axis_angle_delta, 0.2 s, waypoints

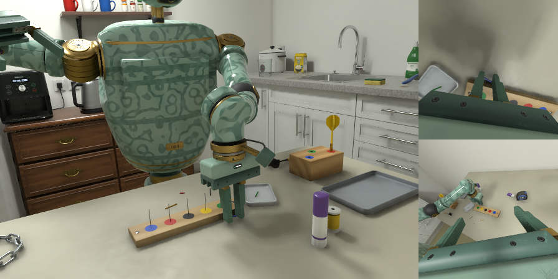R 432 -337 346, 60 59 -54, 63 -77 -14, 110. L 601 -17 19, 4 2 -100, 16 -99 -1, 19. Camera 1118 -274 339, -89 37 -27, 39 92 -6

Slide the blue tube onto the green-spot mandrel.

right position: 0.0 0.0 0.0
left position: 1.0 0.7 0.2; rotation: 0.14 -0.55 0.82 8.5; gripper: 1.4
